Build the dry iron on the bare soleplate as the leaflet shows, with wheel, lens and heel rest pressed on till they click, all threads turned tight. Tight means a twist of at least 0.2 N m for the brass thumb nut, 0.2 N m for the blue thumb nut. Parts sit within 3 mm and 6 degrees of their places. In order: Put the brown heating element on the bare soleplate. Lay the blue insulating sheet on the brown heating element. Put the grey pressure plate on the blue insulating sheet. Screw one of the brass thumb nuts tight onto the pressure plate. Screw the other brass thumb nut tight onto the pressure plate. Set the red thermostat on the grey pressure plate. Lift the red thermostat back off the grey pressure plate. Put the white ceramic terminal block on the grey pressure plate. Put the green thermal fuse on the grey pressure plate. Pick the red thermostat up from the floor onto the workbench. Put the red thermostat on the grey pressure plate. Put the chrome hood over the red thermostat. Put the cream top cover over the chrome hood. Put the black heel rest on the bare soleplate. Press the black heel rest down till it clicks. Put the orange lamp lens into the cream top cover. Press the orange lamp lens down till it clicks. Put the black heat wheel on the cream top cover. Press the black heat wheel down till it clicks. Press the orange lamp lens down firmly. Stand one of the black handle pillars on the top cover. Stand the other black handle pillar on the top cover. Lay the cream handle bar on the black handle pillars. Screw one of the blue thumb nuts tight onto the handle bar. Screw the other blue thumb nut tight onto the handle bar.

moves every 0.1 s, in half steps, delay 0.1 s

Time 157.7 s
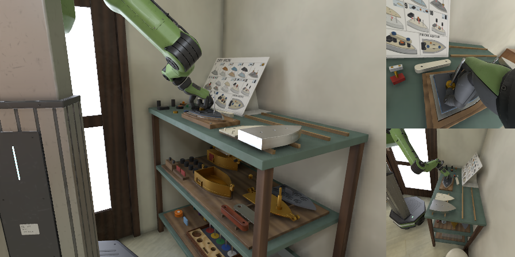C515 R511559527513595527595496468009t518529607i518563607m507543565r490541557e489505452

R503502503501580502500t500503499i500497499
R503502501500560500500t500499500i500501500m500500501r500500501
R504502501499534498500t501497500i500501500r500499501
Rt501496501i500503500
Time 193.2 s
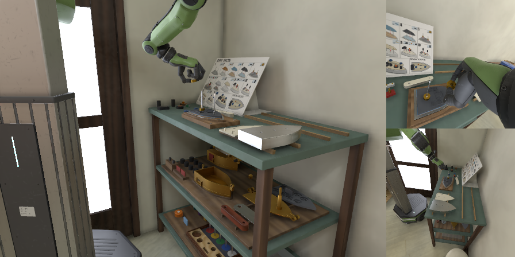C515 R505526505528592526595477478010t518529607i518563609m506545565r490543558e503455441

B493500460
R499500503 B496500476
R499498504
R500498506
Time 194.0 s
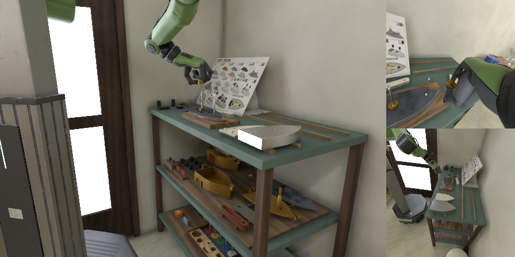C515 R510526490531592523592477469010t518529607i518563609m506545565r490543558e501455429

hold
hold
hold
hold
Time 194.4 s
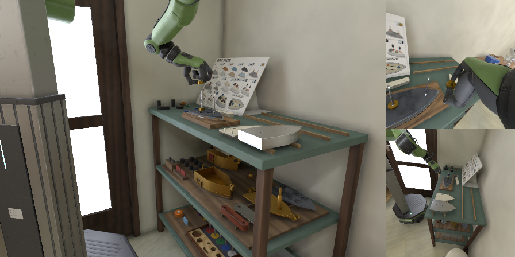C515 R510526490531592523592477469010t518529607i518563609m506545565r490543558e501455429

R509504510502498499500
R520510523503494501500t498502498r500499500
R530516535503492501500
R536516541505490503500
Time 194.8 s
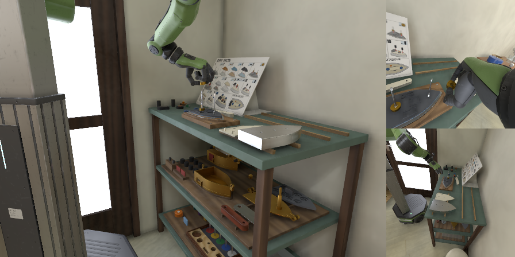C515 R513528494529592525593478472010t517529606i518563609m506545565r490542558e501456429

R539514544505488503500i501494497
R540512542504488501500t500503498i501493497r500501500
R536508535504490501500t500504498m500500499r500501499
R528504529504492501500i502492496m500500498
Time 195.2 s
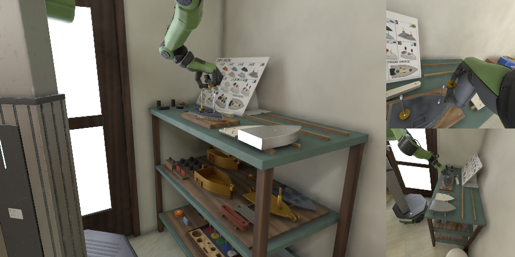C515 R521531502526592530595480478010t517529607i518563609m506545565r490542557e501458431

R516502516
Rt500502498i501495497
R500498500m500500501
Rr500500501
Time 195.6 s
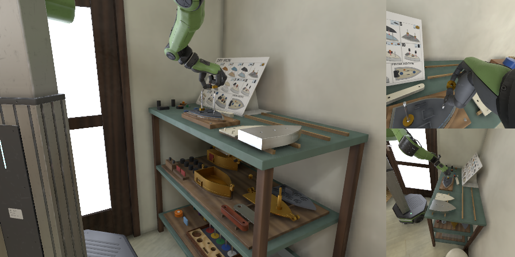C515 R524532505525591532596480480010t517529606i518563608m506545563r490543557e501458432

R500500500t500502499
R500506500501498502500
R498514501499498504500
R498514501
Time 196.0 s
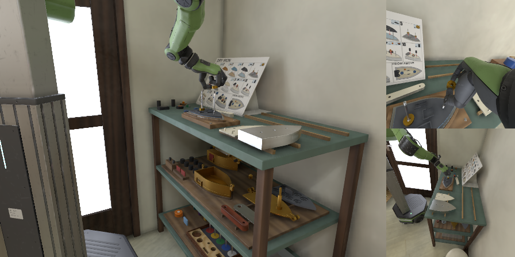C515 R524533506524592532596481481010t517529607i518563608m506545564r490543558e500459431

R498510501499500503500
R500506500
R500506500
R500508500499500503500
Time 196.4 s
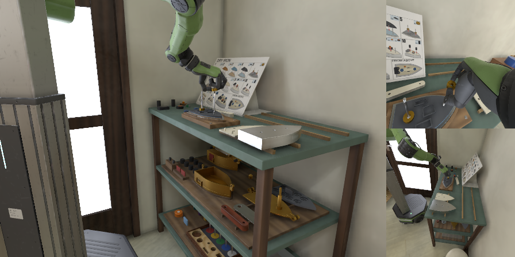C515 R524535505523592532597483481010t517529607i518563608m506545564r490543558e499462430

R500510500
R500514500499500503500
R500520500499500504500
R500540500499500509500
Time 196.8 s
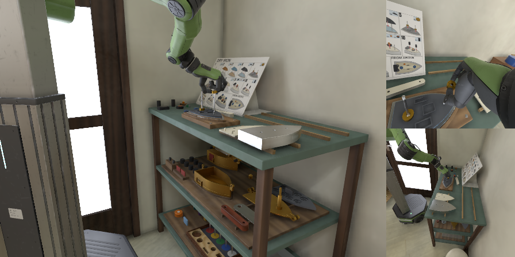C515 R524538506521593531597484481010t517529607i518563608m506545564r490543558e497465429

R500558500497502511500
R500560500497502511500
R498550501497500509500t500503498i501494498
R498536501t500504498i501493498r500500499
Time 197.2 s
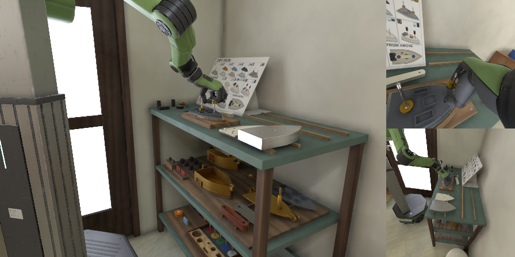C515 R523550505513595529598492481010t518529607i518563608m506545564r490543558e488479428

R500524500499500504500t500502498i501495498
R500516500
R500510500r500499501
R500504500500500500500m500500501
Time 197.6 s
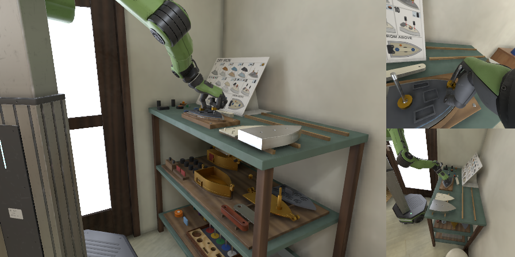C515 R523555505511595528598494481010t518529606i518563608m506545564r490543557e486482428

R500502500
R500502500
hold
hold
R498500501500500500500
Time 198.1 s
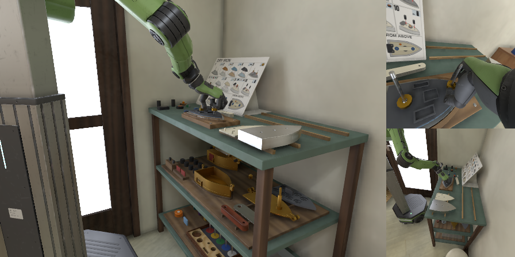C515 R523555505511595528598495481010t518529606i518563608m506545565r490542558e486482428

Rt500501499i501496498
R500502500i500499500
R500504500t500501500
R500508500t500501500
R500508500498500501500i500499500
R500508500
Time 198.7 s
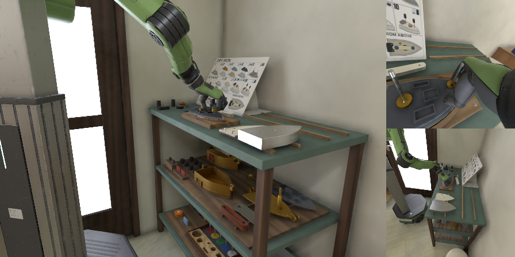C515 R523556505510595528598495481010t518529607i518564609m506545565r490542558e485483429

R500508500501500502500i500499499
R500506500
R500504500500504500500t500501499i501498499
R498502501501522502500
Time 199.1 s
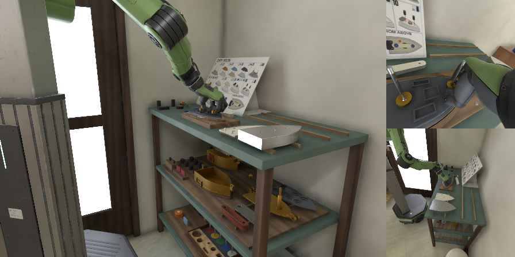C515 R523558505509596528598496481011t518529607i518564609m506545565r490542558e484485429

R498500501501548502500
R498500501503578503500i500498499
R499500503503600503500
R499500503501612502500
